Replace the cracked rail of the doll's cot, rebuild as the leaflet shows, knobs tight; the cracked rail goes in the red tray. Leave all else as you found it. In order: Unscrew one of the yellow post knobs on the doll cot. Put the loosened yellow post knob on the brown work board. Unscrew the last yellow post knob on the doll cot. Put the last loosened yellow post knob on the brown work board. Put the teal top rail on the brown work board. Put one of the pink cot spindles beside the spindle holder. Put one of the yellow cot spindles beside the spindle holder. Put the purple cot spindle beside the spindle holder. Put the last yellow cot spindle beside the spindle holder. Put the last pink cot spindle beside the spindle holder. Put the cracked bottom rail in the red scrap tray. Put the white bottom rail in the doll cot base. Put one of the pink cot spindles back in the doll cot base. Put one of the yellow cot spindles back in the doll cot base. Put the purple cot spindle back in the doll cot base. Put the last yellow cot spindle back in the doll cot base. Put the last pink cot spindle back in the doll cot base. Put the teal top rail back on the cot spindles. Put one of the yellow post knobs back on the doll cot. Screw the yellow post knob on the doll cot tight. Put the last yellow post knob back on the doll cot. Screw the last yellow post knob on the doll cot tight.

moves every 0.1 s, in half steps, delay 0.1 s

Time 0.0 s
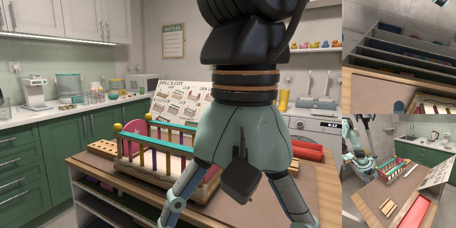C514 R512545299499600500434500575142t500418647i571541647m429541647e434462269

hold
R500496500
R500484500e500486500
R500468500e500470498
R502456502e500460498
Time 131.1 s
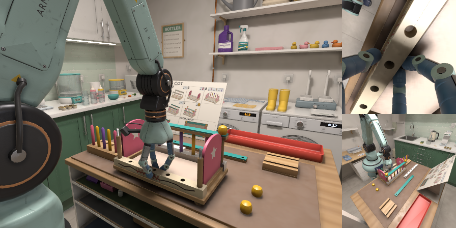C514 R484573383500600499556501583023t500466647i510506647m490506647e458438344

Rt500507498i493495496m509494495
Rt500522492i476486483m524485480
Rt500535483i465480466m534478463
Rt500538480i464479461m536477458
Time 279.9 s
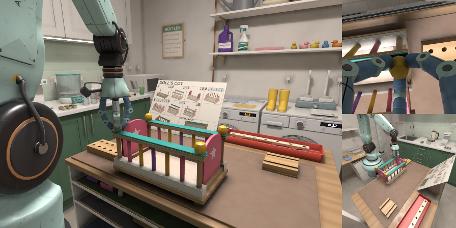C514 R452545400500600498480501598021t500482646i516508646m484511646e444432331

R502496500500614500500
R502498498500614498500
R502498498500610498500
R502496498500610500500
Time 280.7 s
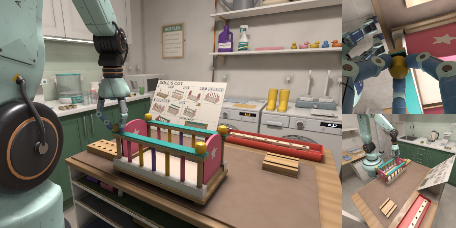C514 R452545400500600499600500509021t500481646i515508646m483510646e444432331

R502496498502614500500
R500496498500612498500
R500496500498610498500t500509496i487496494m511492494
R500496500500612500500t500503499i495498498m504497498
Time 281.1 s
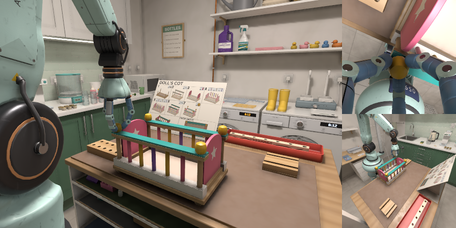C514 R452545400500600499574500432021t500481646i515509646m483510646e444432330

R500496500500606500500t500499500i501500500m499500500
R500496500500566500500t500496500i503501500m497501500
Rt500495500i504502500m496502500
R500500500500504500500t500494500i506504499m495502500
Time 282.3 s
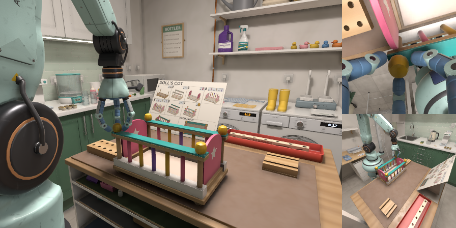C514 R452546399500600499525499403036t500474647i523513646m477513646e444432330

R500500500500390500500
R500500500500390500500
R500500500500388500500
R500500500500388500500
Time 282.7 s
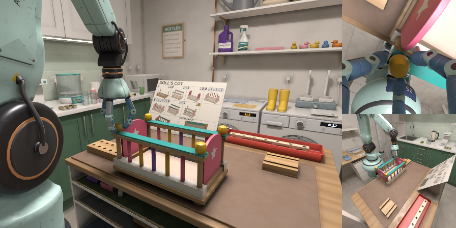C514 R452546399500600499588500453036t500474647i523513646m477513646e444432330

R500500500500388500500
R500500500502390500500
R500500500500388502500
R502498502500388500500
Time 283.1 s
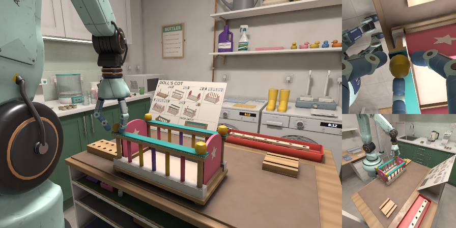C514 R452546399500600500594500533036t500474647i523513646m477513646e444432330

R502500502500388500500
R500500500500390500500
R500500500500388500500
R500500500500388500500
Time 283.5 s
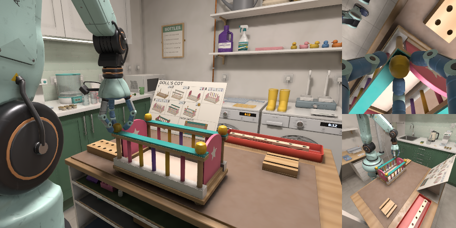C514 R452546399500600499538501592036t500474647i523513646m477513646e444432330

R500500500500390500500
R500500500500390500500
R500500500500388500500
R500500500500390500500
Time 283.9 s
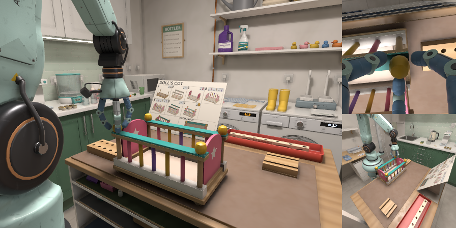C514 R452546399499600499457500590036t500474647i523513646m477513646e444432330

R500500500500388500500
R500500500500390500500
R500500500500388500500
R500500500500388500500
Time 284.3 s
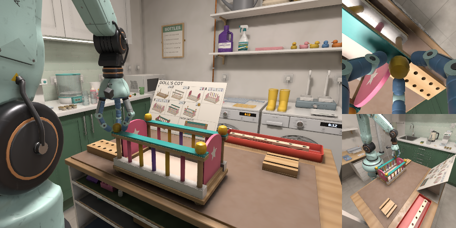C514 R452546399499600499405500530036t500474647i523513646m477513646e444432330

R500500500500388500500t500505500i497498500m504498500
R500500500500386500500
R500500500500390500500t500505500i497498500m504498500
R500500500500390500500t500505500i496498500m504498500
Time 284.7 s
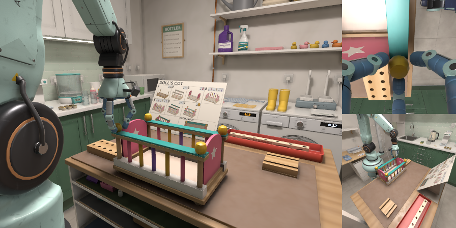C514 R452546399499600498415499448031t500478647i521512646m480512646e444432331

R500500500500406500500t500505500m504498500
R498500498500484500500t500500499i496498501m504498500
R498500498500564500500t500500499i496498500m500500499
R500500498500604500500t500505498i498499499m503498498
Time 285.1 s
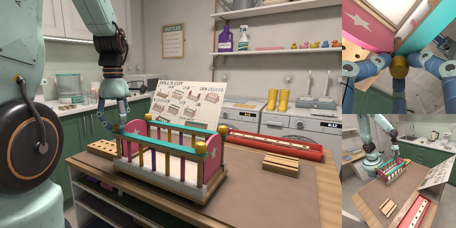C514 R452546399500600498454498411025t500480647i518510647m482510647e444432331

R500500500500612500500t500511496i492496495m509494495
R500500500500614500500t500515494i486493492m515490492
R500500500500612500500t500515493i485492491m516489491
R500498500500614500500t500514494m515488492
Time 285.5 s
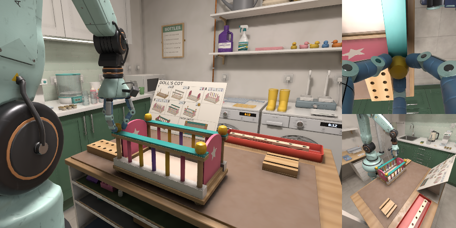C514 R452546399499600499404499471022t500481646i516509646m484511646e444432331

R500498500500614500500
R500498500500610500500
R500498500498612500500
R500498500498614500500
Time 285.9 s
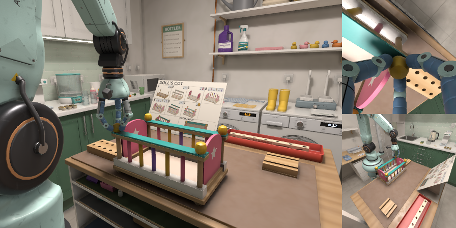C514 R452546399499600499415500552021t500482646i516509646m484511646e444432330

R502498500500610500500
R502498498500612500500
R500498498500612500500i485491492m513487492
R500498500500610500500
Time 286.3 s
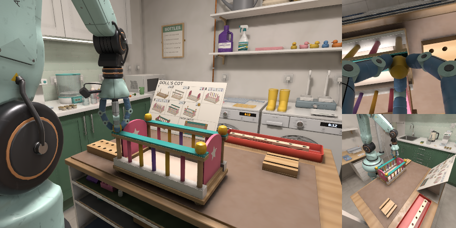C514 R452546399499600499483501598021t500482646i516509646m485511646e444432330

R502498498500612500500
R502498498500612500500
R500498498500606500500m512486492
R500498498500566500500
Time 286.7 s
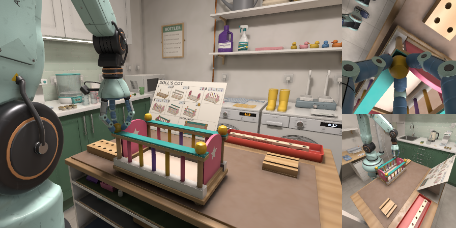C514 R452546399500600500561501579021t500482647i517509646m485511646e444432330

hold
R500498498500504500500
hold
hold
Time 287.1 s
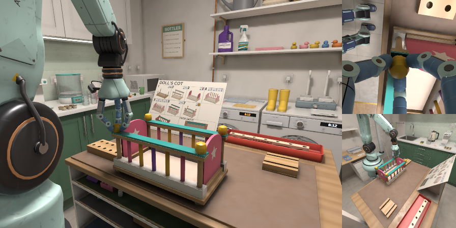C514 R452546399500600500582500558021t500482647i516509646m484510646e444432330

R500498498500518500500
R500498498500536500500m512485492
R500498498500544500500
R500498498500546500500
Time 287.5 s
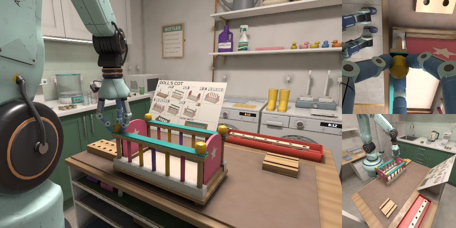C514 R452546399500600499589500546021t500482647i516509646m484510646e444432330

R500498498500546500500
R500498498500546500500
R500498498500546500500
R500498498500544500500
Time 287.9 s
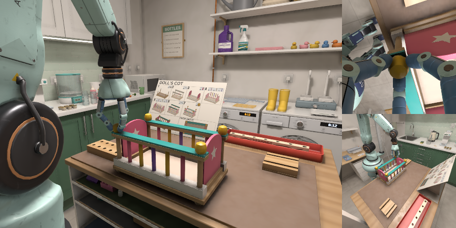C514 R452546399500600499599500513021t500482647i516509646m484510646e444432330

R500498498500546500500
R500498498500546500500
R498498498500546500500
R498498498500546500500
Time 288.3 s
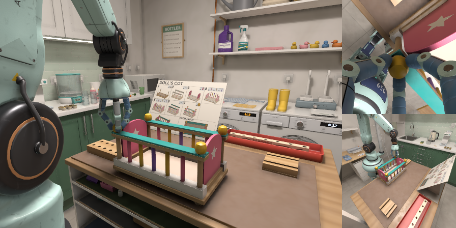C514 R452546399500600499598500478021t500481647i516509646m484509646e444432330

R498498498500546500500
R498498498500546500500
R498498498500546500500m512485491
R498498498500546500500
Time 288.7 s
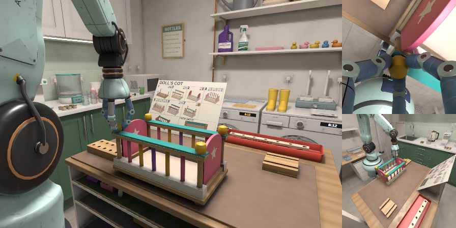C514 R452546399500600499584499446021t500481647i516509646m484510646e444432330

R498498498500546500500
R498498498500546500500
R498498498500546500500
R498498500500544500500
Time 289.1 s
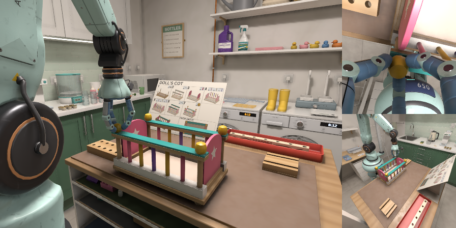C514 R452546399500600499561499421021t500481647i516509646m484509646e444432330

R498498500500546500500
R498498500500546500500
R498498500500546500500
R498498500500542500500
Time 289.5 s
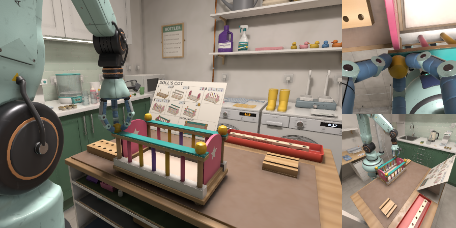C514 R452546399500600499531499405021t500481647i516508646m484510646e444432330

R500498500500528500500i484493492m510484492
R500500500500488500500
hold
hold
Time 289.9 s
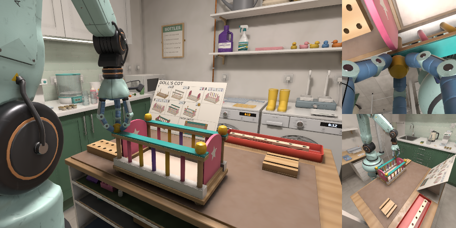C514 R452546399500600499517499402021t500481647i516508646m484510646e444432330

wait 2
Rt500509496i491496495m508492495
Rt500502499i498499499m501498499
Rt500498500i501501500m498501500
Rt500496500i503502500m497501500
Rt500496500i504502500m496502500
Rt500497500
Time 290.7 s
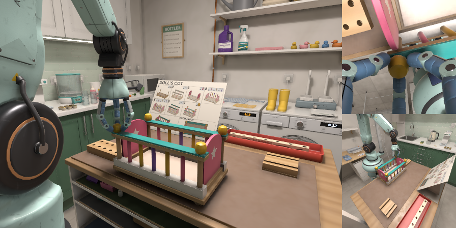C514 R452546399500600499521499402027t500478647i518510646m482511646e444432330

Rt500498500m498501500
Ri501501500
R500490500
R500466500
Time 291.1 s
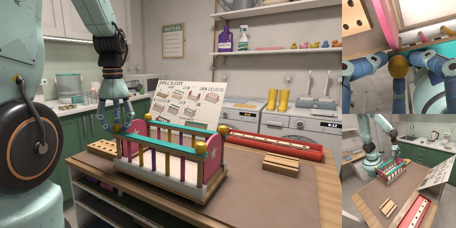C514 R452546399500600499521499402033t500475647i521511646m479512646e444432330

R499442492t500492499i507505500m492504500
R499424476
R496418459
R496422447t500498500
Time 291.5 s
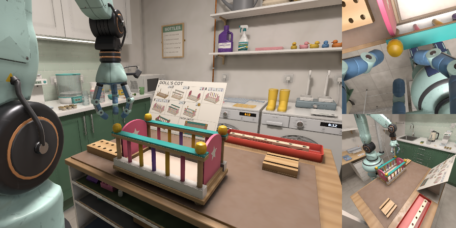C514 R452532396500600499521500402046t500468646i526516646m473515646e443431322

R496432445
R495446453
R498466468
R500484486i501500500
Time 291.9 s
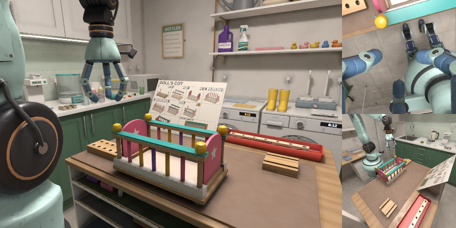C514 R451519385500600500521500402049t500467646i528516646m471516646e440431305

hold
hold
hold
hold
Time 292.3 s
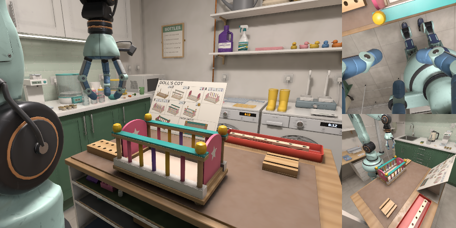C514 R451518384500600499521499402050t500467646i529516646m471516646e440431303

hold
hold
hold
hold
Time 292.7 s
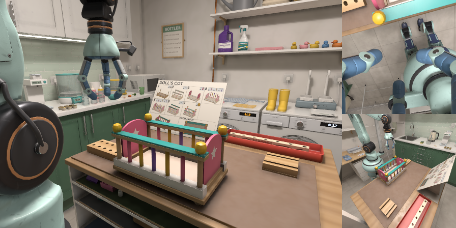C514 R451518384500600499521499402050t500467646i529517646m471516646e440431303

hold
hold
hold
hold
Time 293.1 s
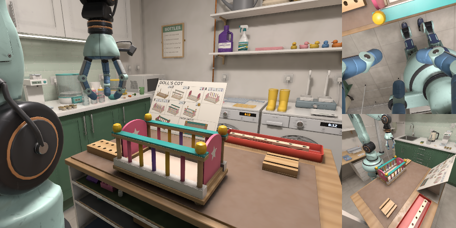C514 R451518384500600499521499402050t500467646i529517646m471516646e440431303

done
